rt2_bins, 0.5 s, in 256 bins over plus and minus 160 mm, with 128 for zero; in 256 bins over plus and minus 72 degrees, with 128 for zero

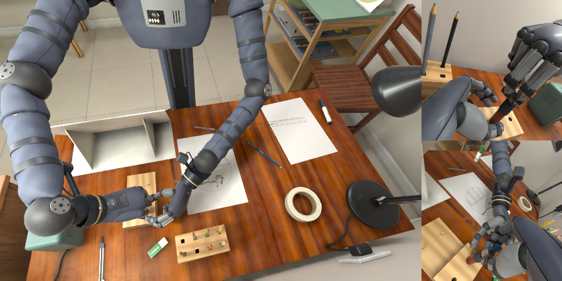R 617 -102 126, 0 1 -100, -35 94 1, 12, tips 16 33 124, 23 60 125, 7 60 125, -11 43 56, -22 42 51. L 618 -82 69, 4 -90 -43, -100 -5 0, 34, tips 15 -22 124, 24 -71 125, 6 -71 125, -10 -40 66, -21 -39 60. Base. Camera 764 70 708, -50 7 -86, 9 100 3

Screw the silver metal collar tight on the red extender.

0 128 128 128 128 127 129 255 128 128 128 128 128 128 128 128 128 128 128 128 128 128 128 128 118 126 128 128 128 197 128 123 128 128 134 128 128 132 128 128 128 128 128 128 128 128 128 128
